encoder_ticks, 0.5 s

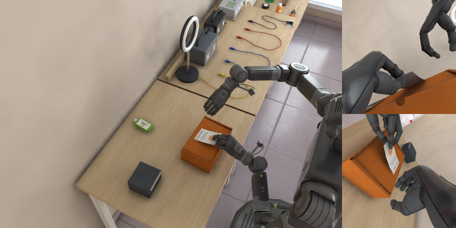R joints 71 51 -62 96 96 -59 -58, 539 -176 146, 38 5 -92, 4 100 7, 29, tips 15 25 124, 21 69 125, 4 69 125, -13 70 121, -27 72 109. L joints 16 8 -60 108 -83 -58 85, 464 -40 123, 93 -9 -36, -37 -6 -93, 0, tips 15 -41 124, 24 -50 126, 6 -53 124, -10 -43 56, -22 -42 51. Torso joints 266. Base. Camera 252 777 1347, 30 -55 -78, -88 -47 -1
2859,2628,1343,3139,3140,1371,1389,29,15,25,124,21,69,125,4,69,125,-13,70,121,-27,72,109,2230,2135,1370,3273,1105,1386,3013,0,15,-41,124,24,-50,126,6,-53,124,-10,-43,56,-22,-42,51,266,0,0,2048

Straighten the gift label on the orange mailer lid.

2874,2496,1302,3132,3018,1398,1525,30,15,25,124,21,69,125,4,69,125,-13,70,121,-27,71,109,2233,2123,1378,3255,1097,1376,3026,0,18,-53,120,21,-42,123,5,-47,121,-10,-43,56,-22,-42,51,266,0,0,2048
